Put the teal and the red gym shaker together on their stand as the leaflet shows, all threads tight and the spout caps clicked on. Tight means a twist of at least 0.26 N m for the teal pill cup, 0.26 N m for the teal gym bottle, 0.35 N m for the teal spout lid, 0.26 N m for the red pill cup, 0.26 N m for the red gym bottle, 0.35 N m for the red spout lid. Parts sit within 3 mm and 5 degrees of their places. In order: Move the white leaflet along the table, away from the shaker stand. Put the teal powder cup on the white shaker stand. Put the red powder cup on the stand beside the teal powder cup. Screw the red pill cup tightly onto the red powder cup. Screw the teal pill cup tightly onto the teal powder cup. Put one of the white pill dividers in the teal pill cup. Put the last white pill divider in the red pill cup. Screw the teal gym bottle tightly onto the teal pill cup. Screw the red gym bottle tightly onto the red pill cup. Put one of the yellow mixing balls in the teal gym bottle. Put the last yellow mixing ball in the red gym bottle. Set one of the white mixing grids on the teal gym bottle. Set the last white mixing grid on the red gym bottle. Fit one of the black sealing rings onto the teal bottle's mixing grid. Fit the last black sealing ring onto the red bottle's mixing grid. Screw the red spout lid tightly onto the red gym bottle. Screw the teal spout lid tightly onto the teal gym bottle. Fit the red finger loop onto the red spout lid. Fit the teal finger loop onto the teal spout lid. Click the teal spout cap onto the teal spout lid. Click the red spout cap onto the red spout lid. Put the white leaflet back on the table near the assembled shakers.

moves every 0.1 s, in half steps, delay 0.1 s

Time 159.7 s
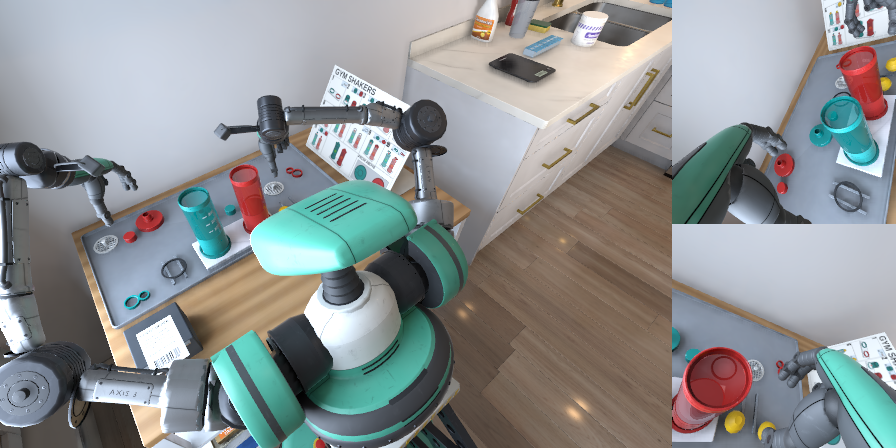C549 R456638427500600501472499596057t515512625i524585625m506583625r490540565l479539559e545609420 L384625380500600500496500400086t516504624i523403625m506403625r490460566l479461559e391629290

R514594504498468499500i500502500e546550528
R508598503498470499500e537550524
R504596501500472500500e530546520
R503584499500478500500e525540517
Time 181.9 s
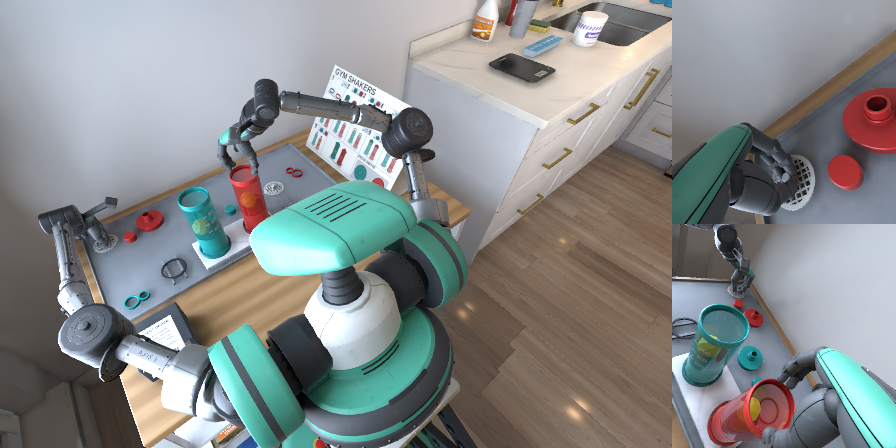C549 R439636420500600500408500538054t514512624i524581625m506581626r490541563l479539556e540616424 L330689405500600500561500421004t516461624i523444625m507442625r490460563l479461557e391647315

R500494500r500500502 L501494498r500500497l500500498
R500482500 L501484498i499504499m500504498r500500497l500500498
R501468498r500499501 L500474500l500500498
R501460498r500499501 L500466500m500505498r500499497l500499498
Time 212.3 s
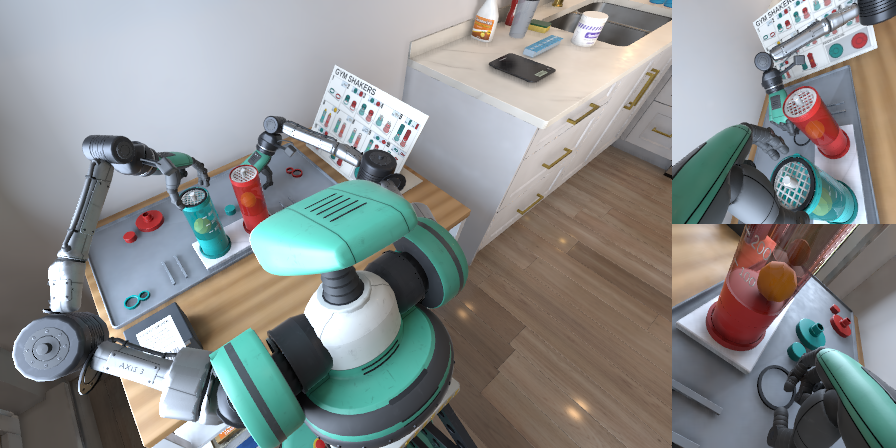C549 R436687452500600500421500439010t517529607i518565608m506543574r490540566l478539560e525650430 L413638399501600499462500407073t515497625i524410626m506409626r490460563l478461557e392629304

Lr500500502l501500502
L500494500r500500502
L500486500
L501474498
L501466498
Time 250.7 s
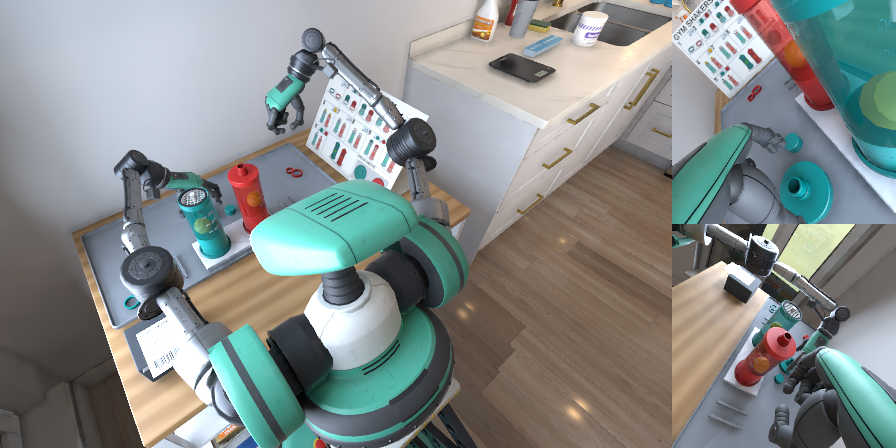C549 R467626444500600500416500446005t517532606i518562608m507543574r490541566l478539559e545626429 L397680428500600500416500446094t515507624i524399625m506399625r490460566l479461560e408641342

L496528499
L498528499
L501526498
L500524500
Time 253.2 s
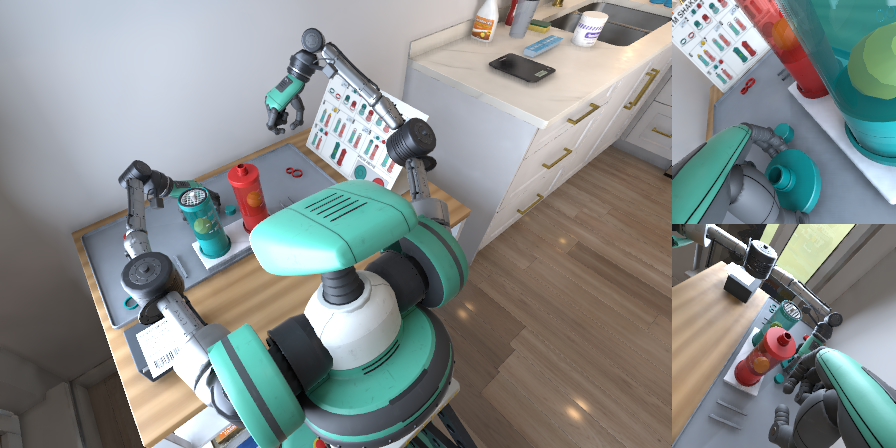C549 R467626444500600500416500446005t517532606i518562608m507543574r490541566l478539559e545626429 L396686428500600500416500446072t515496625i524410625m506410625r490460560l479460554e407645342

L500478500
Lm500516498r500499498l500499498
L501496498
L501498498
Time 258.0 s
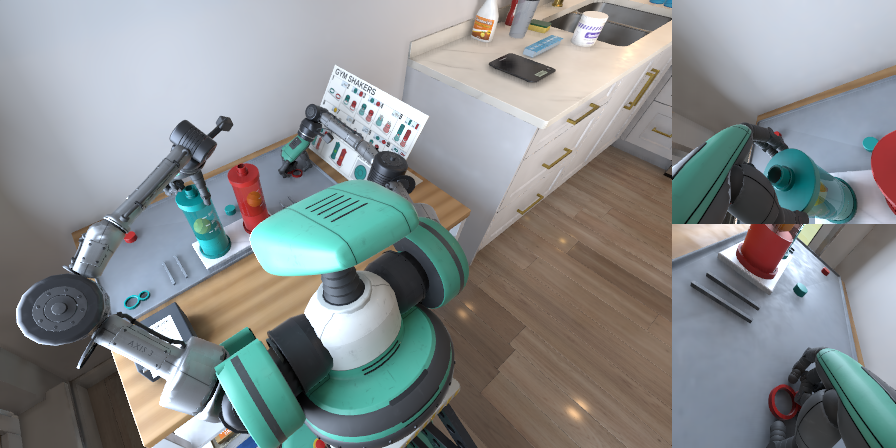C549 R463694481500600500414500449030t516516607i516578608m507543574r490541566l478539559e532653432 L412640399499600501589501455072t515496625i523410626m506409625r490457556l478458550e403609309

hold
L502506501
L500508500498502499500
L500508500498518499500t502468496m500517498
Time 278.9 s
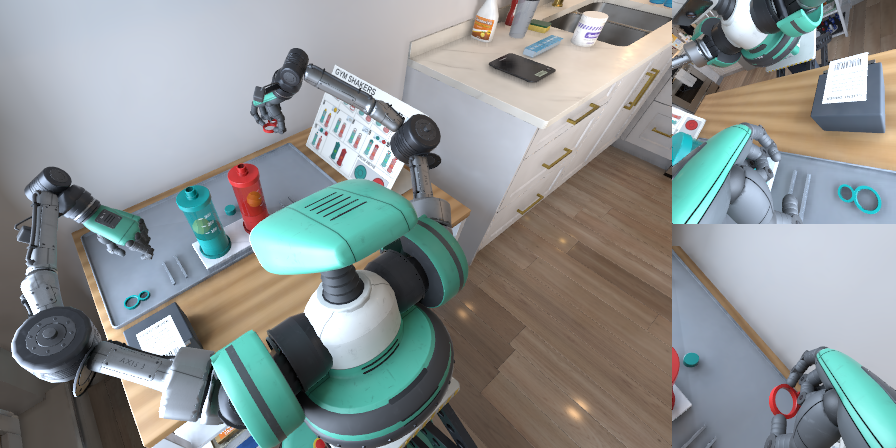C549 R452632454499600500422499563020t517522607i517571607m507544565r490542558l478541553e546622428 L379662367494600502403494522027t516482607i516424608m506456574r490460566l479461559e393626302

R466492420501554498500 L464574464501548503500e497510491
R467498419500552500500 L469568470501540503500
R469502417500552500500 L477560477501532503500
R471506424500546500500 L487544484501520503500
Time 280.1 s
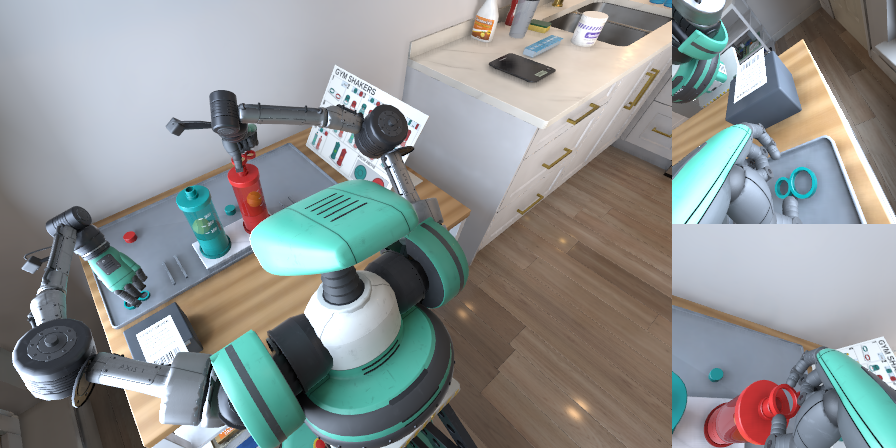C549 R439632420500600500480500598020t517522607i517571607m507544565r490542558l478541553e523608415 L369685357493600505421492561030t516484607i516422608m506456574r490460566l479461560e391632299

hold
hold
L500498500
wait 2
L501498498
hold
R501504498
R499512497 L498500499
R499520497500502500500 L497504498
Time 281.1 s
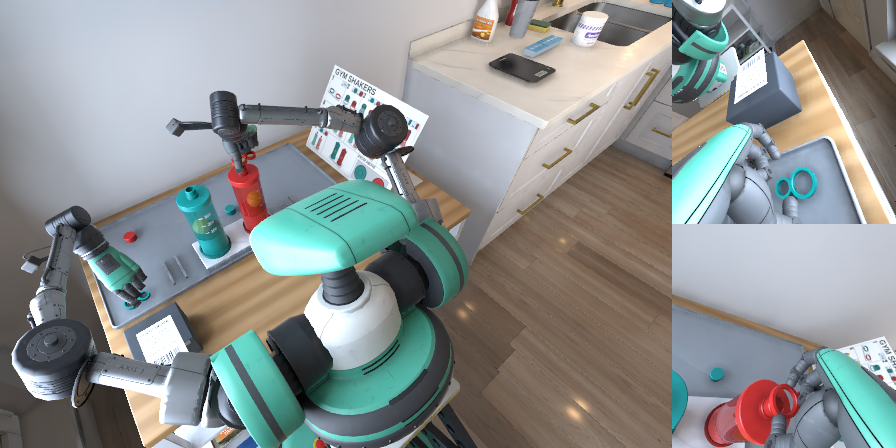C549 R439633420500600500480500598020t517522607i517571607m507544565r490542558l478541553e523609415 L369685357493600505421492561030t516484607i516422608m506456574r490460566l479461560e391632299

R501524496 L495514497500498500500
R499524497 L493522496
R501524498 L495528497e499506497
R501520498 L498528499e500502500
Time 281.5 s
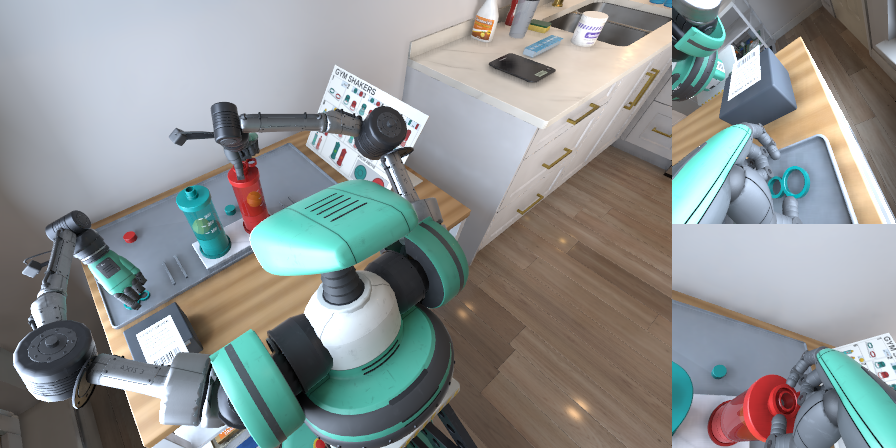C549 R438638420500600500481500598020t517522607i517571607m507544565r490542558l478541553e523610416 L368689357493600505421492560030t516484607i516422608m506456574r490460566l479461560e390633299

R501512498 L501526498
R500508500 L501522498
L500516500
L500512500
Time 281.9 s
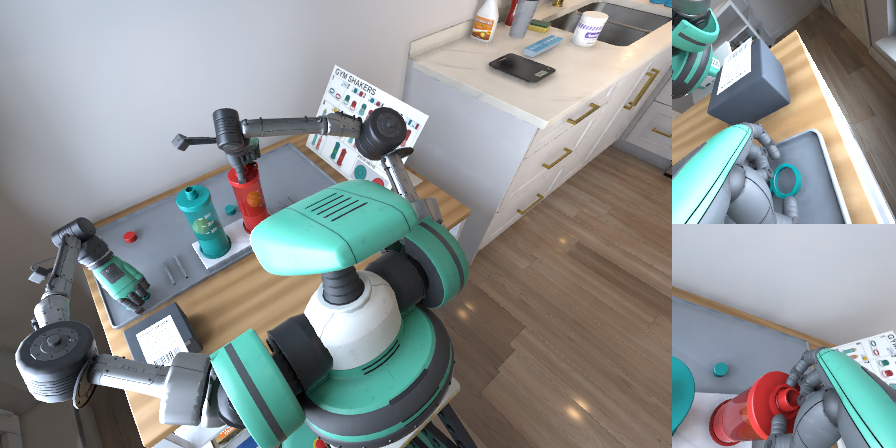C549 R438641420500600500481500598020t517522607i517571607m507544565r490542558l478541553e523612417 L368693356494600505421492561029t516484607i516423607m506456574r490460566l479461560e390634299

hold
Li499498501
hold
hold
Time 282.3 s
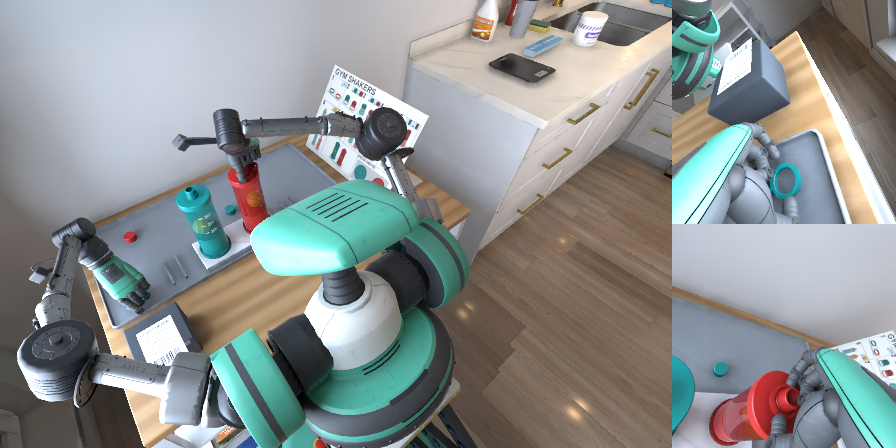C549 R439641420500600500481500598020t517522607i517571607m507544565r490542558l478541553e523612417 L368694356495600504421493561029t516484607i516423607m506456574r490460566l479461560e390634300

hold
Lt501496499i500501501
L500506500t501494499i501507501
L500504500i501510501
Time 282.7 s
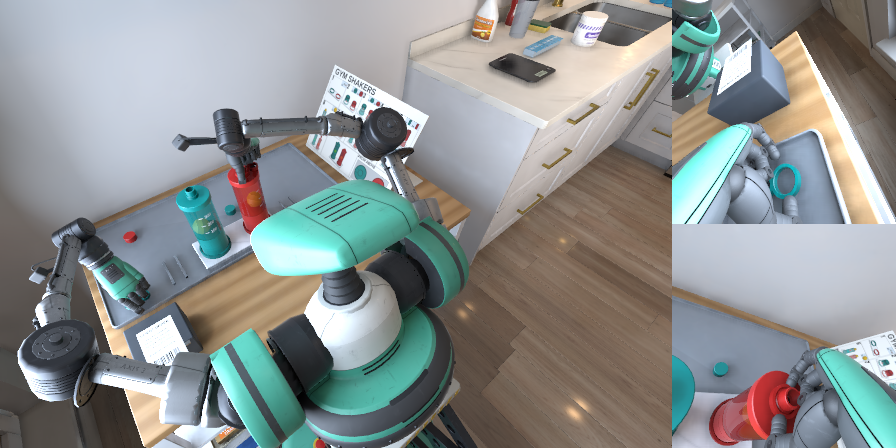C549 R439641420500600500481500598020t517522607i517571607m507544565r490542558l478541553e523612417 L368694356495600504421493561027t516482607i516423607m506456574r490460566l479461560e390635300

L499502502
L497502501t500498500i501505500
Lt500501500
Li500502500m500500499r500500499l500500499
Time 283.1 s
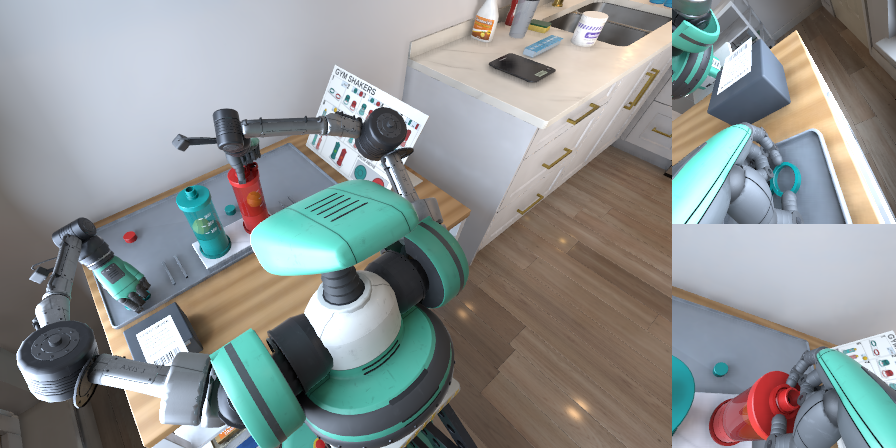C549 R438641420500600500481500598020t517522607i517571607m507544565r490542558l478541553e523612417 L368694356494600505421492561020t517478607i517431607m506456574r490460566l479461560e390634299

Lt499499499i500503499m500500497r500500497l500500497
Ll501500497
Lt500496499i501504499m500500497r500500497
Lm500500497r500500497l501499497
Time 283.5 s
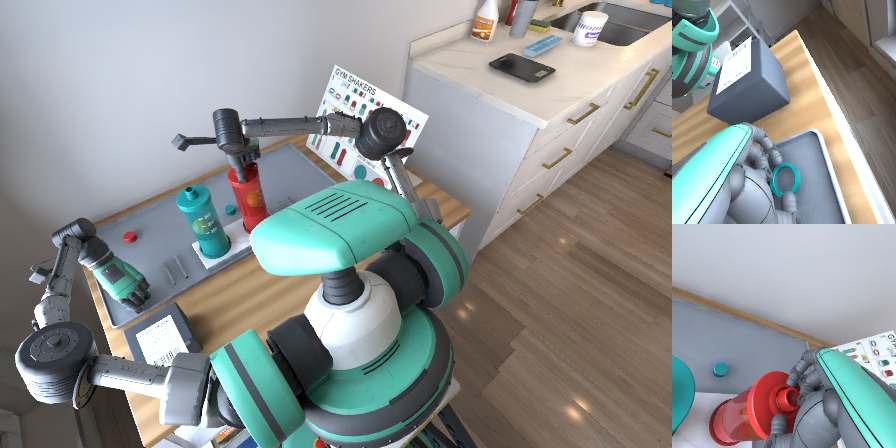C549 R438641420500600500481500598020t517522607i517571607m507544565r490542558l478541553e523612417 L368694356494600505421492560020t516479607i517431607m506456572r490460563l479461557e390634299

Lm500500497
L500500500m500500497r500500497l500500498
Ri500497500 Lm500500497r500500497l500500498
Rt500501500i500499500
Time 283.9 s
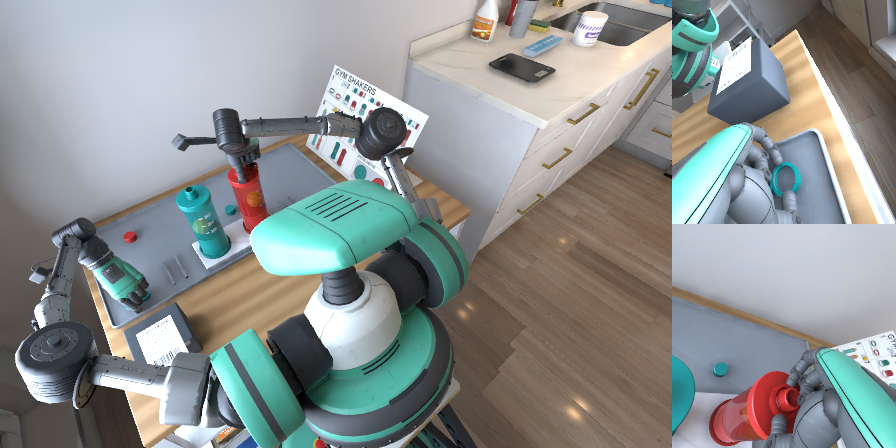C549 R438641420500600500481500598020t517522607i517571607m507544565r490542558l478541553e523612417 L368693356493600505421492560020t517478607i518431608m506456568r490460560l479460554e390634299

Rt500499500i500501500 Lm500500497r500499498l500499499
Rt500498500
Rt500498500i500502500
Rt500497500i500502500 Lm500499499r499499499l500499499
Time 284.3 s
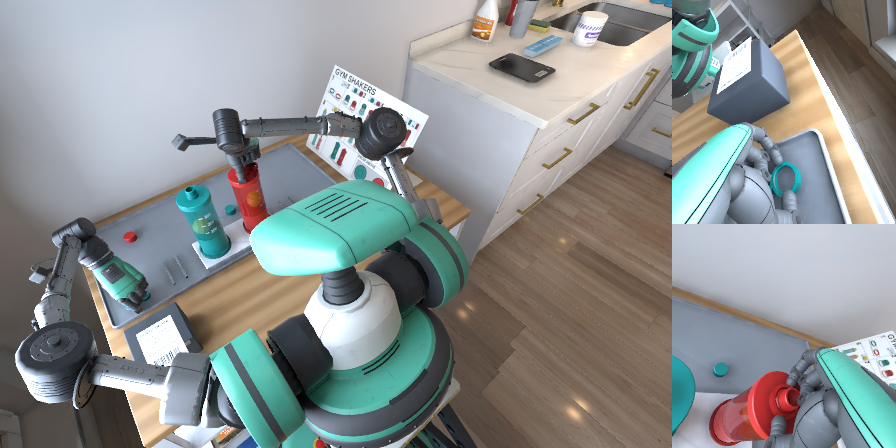C549 R438641420500600500481500598022t517521607i517572607m507544565r490542558l478541553e523612417 L368693356493600505421492560020t517478607i518431608m506456565r491459558l479460553e390634299

Rt499496500i499504499m500500501r500500501l500500501
Ri499504500m500499505r500498503l501498503
Rm500500506r501497504
Rm500500503r501498504l501498503
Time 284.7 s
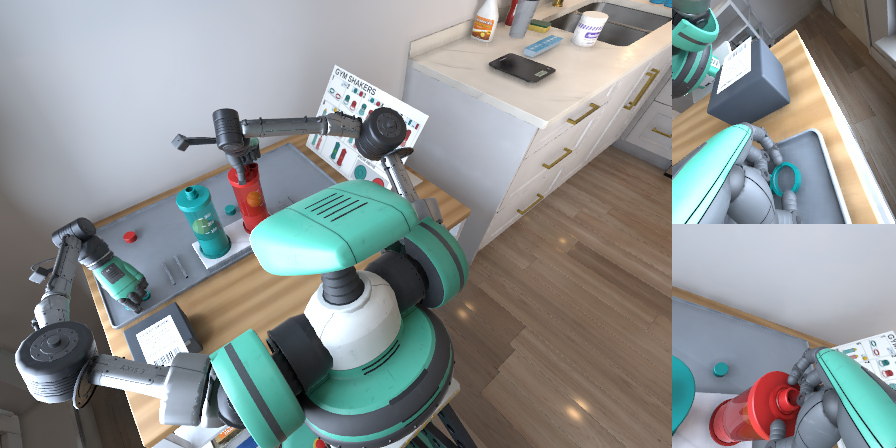C549 R438641420500600500481500598028t516517607i516577607m507544568r490541560l478539555e523612417 L368693356493600505421492561020t517478607i518431608m506455564r490458557l478459552e390634299

R500498500m500500503r500500502l500500502
R500486500m500500504r500500502l500500502 L500494500
R500470500m499500504r500500502 L500486500
R501452498m500500504r500500502l501500502 L501474498
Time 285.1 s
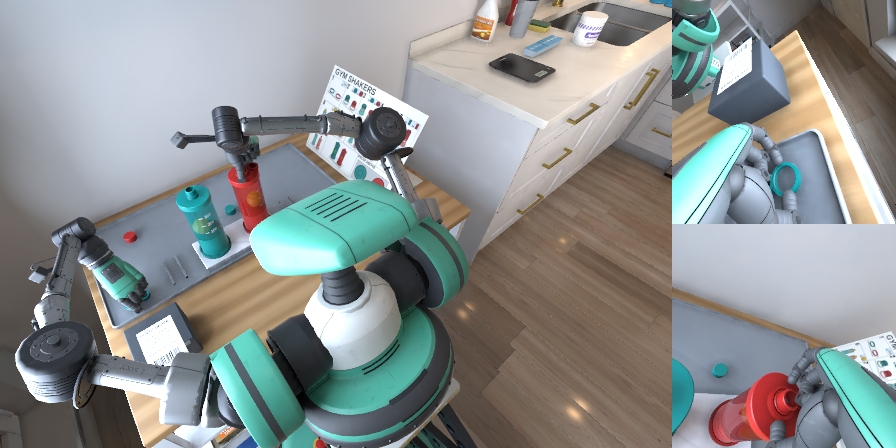C549 R438639420500600500481500598029t516516607i516577607m507544572r490540563l479539557e523611417 L368693356493600505421492561020t517478607i517431608m506455564r490458557l478459552e390634299

R501444498m500500502 L501468498
R501454498r500501501 L500466500
R500470500m500500499r500501501e499484487 L500472500
R500486500 L500482500
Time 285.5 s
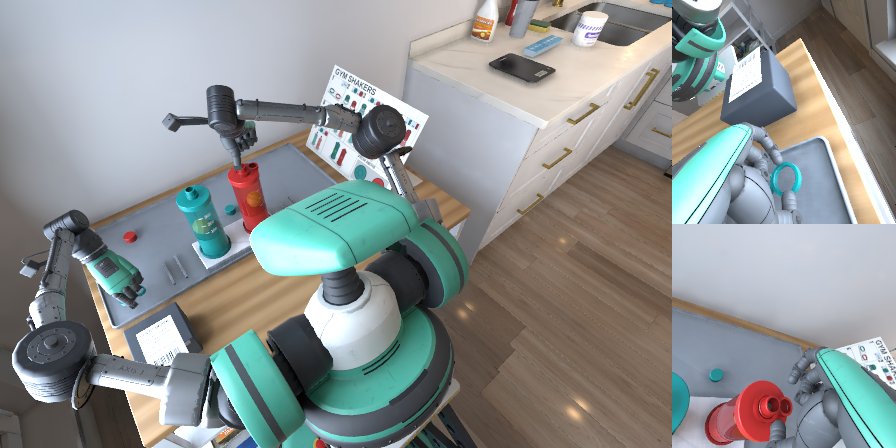C549 R438628420500600499481501598029t516516607i516577607m506544575r490540565l479539559e522608414 L368686356493600505421492560020t517478607i517431608m506455564r490458557l478459552e390633299

hold
hold
hold
hold
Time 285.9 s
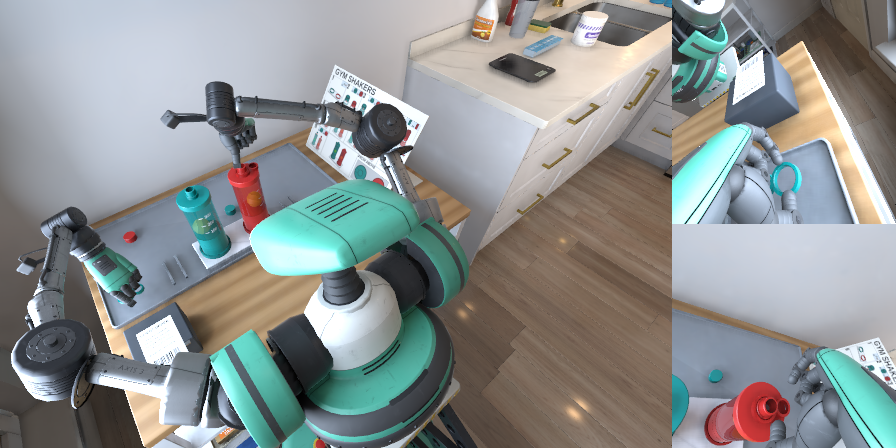C549 R438628420500600500481500598029t516516607i516577607m506544574r490540566l479539559e522607413 L368685356493600505421492560020t517478607i517431608m506455564r490458557l478459552e391632299

Rt501498504i500503506m500500505
Rt502491512i501512514m499502520
Rt500482516i505522516m498522542
Rt499477512i506523510m500555544
Rt498482505i506514503m501553529
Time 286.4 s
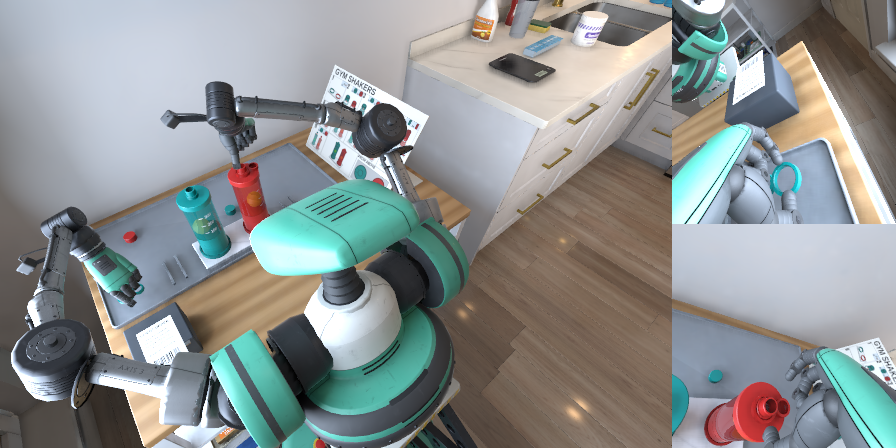C549 R438627420500600500481500598046t517507619i517591622m505546597r490540566l479539559e522607413 L368685356493600505421492560020t517478607i517431608m506455564r490458557l478459552e391632299

Ri504505500m502540508
Rt499496499i502501500m501518500
hold
hold
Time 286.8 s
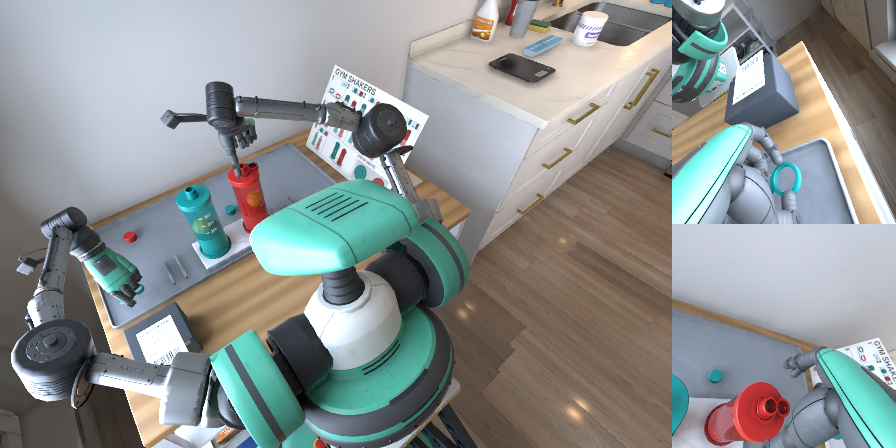C549 R438627420500600500481500598096t515489624i523606624m506603626r490540566l479539559e522607413 L368685356493600505421492560020t517478607i517431608m506455564r490458557l478459552e391632299

R504496512500496500500t500503501i500496501m500496500 L509490501500496500500
R507494529500490500500t500509501i500491501m500489500 L518476505500492500500
R514492548501478498500t500511501i500488501m500489500 L531462508500478500500
R520492561502462497500t500512500i500488500m500489500 L538454511500462500500e504484479
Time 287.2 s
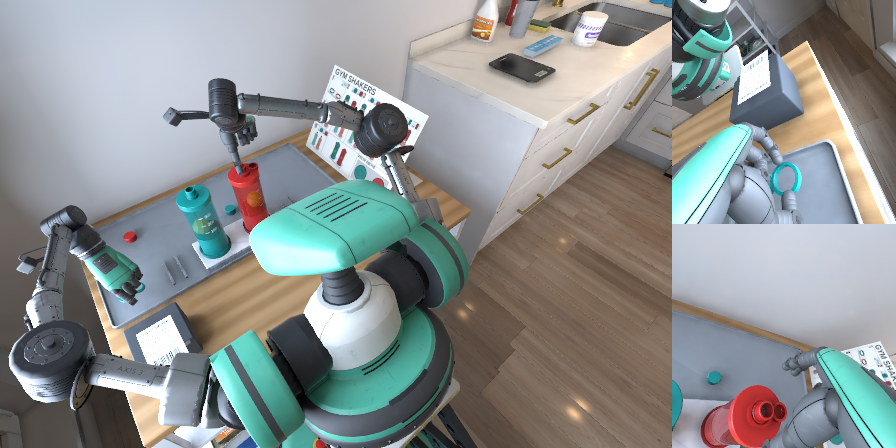C549 R439627423500600500477500597094t515492624i523601626m506602626r490540566l479539559e523607414 L369682357493600505419492558020t517478607i517431608m506455564r490458557l478459552e391631298

R523496570501450496500t500510500i500489500m500488500 L543452511500450500500e506478473
R523498575502446497500t500511500i500489500m500488500 L547452512500442500500
R523502578502444497500t500512500i500490500m500488500 L549452513500440500500
R521504576502442497500t500505500i500499500m500499500 L547452512499440497500
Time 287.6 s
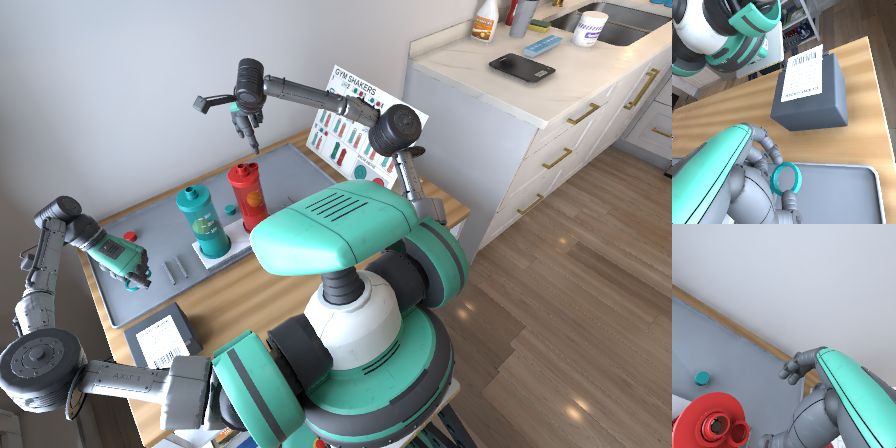C549 R444626437503600502446500584064t515506625i523585626m506586626r490540566l479539559e533613421 L379673359491600502404491527020t517478607i517431608m506455564r490458557l478459552e392627292

R519508573505442496500t500499500i500499500m500499500e533530522 L547452512499440497500
R516512566507440497500t500502500i500498500m500498500e525528517 L549454513501440498500e500504460
R509518552504440498500e513530516 L549454513501440498500e500516460
R498528535504440498500t500501500i500498500m500498500 L547456512501440498500e500518464
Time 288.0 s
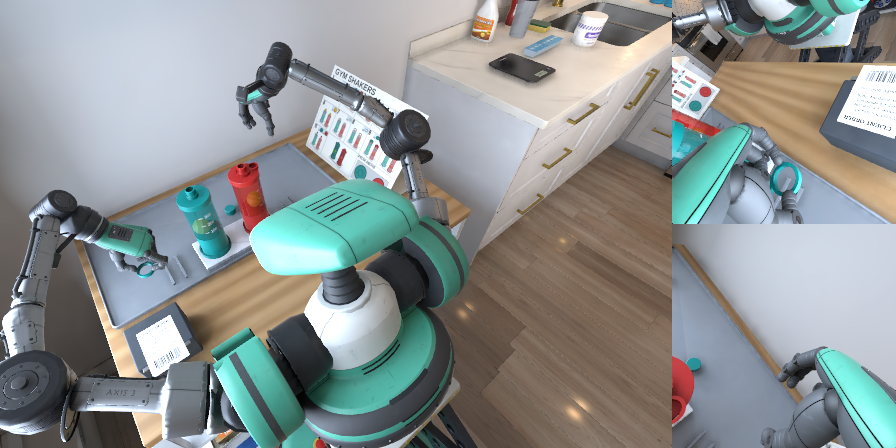C549 R448628453505600507415500553055t515511625i523581626m506582626r490540566l479539559e540619426 L389662362491600498402491482020t517478607i517431608m506455564r490458557l478459552e392626284

R484540513506440499500t500501500i500499500m500499500 L547454512500440500500e502512468
R474550492507440500500t500506499i500496499m500496499r500500499l500501499 L547454512500440500500e502512472
R467554478506440502500t500501500i500499500m500499500r499500500l500501500 L549452513501440498500e502508479
R462558470504442501500l500500501 L547454512501438498500e504500483
